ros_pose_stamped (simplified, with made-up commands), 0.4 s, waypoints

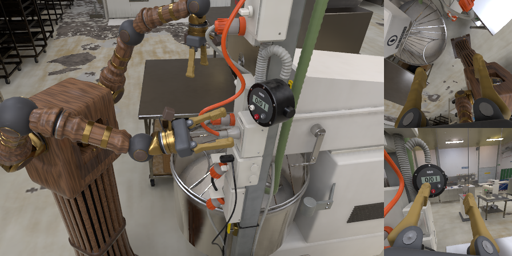R 701 -77 753, 84 48 26, 54 -77 -33, 73. L 479 239 741, 0 0 -100, 0 -100 0, 100. Camera 885 -616 1152, -36 73 -58, 89 45 0
right_pose: {position: {x: 0.7011, y: -0.0767, z: 0.7531}, orientation: {x: -0.605, y: -0.049, z: -0.721, w: 0.335}}
right_gripper: {position: 0.0730}
left_pose: {position: {x: 0.4787, y: 0.2391, z: 0.7414}, orientation: {x: -1.000, y: 0.000, z: 0.002, w: 0.000}}
left_gripper: {position: 0.1000}

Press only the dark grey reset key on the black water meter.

right_pose: {position: {x: 0.7018, y: -0.0767, z: 0.7533}, orientation: {x: -0.607, y: -0.052, z: -0.718, w: 0.337}}
right_gripper: {position: 0.1000}
left_pose: {position: {x: 0.4790, y: 0.2387, z: 0.7403}, orientation: {x: -1.000, y: 0.000, z: 0.001, w: 0.000}}
